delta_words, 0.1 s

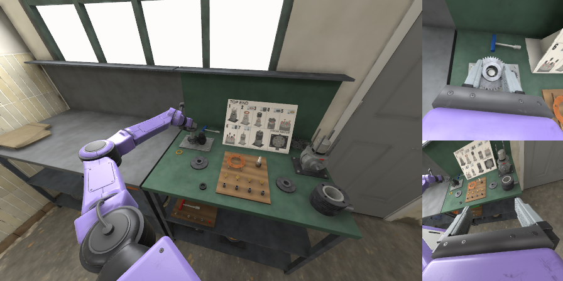R 383 213 -82, 4 50 87, 96 21 -17, 94. L -125 464 764, 28 64 71, 93 0 -37, 43. Head 43 38. Camera 611, 0 61 79, 100 0 0

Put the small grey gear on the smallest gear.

R near 1 tipaway 0 L down 30 near 1 tipaway 0 close 16 E499500
